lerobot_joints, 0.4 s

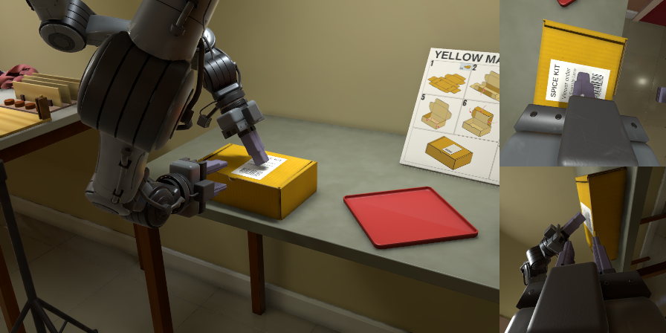R joints -47 -4 -38 86 39 39 90, 192 -37 117, 98 -3 -18, -18 1 -98, 35. L joints 35 22 -73 88 -53 -25 32, 344 -51 95, -5 -50 -87, -100 10 0, 0. Torso joints 609. Base. Camera -557 -537 532, 79 45 -41, 48 -88 -5
{"right_j1.pos": -46.6, "right_j2.pos": -4.0, "right_j3.pos": -37.9, "right_j4.pos": 86.2, "right_j5.pos": 39.1, "right_j6.pos": 39.2, "right_j7.pos": 90.3, "right_grip.pos": 38, "left_j1.pos": 34.8, "left_j2.pos": 22.2, "left_j3.pos": -73.4, "left_j4.pos": 88.4, "left_j5.pos": -52.7, "left_j6.pos": -25.4, "left_j7.pos": 31.8, "left_grip.pos": 0, "t1.pos": 608.8, "forward.pos": 0.0, "left.pos": 0.0, "turn_left.pos": 0.0}

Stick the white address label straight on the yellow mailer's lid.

{"right_j1.pos": -46.5, "right_j2.pos": -4.0, "right_j3.pos": -37.9, "right_j4.pos": 86.2, "right_j5.pos": 39.1, "right_j6.pos": 39.1, "right_j7.pos": 90.3, "right_grip.pos": 38, "left_j1.pos": 32.1, "left_j2.pos": 24.5, "left_j3.pos": -74.2, "left_j4.pos": 94.1, "left_j5.pos": -51.4, "left_j6.pos": -28.5, "left_j7.pos": 32.9, "left_grip.pos": 0, "t1.pos": 608.8, "forward.pos": -0.1, "left.pos": 0.0, "turn_left.pos": 0.0}
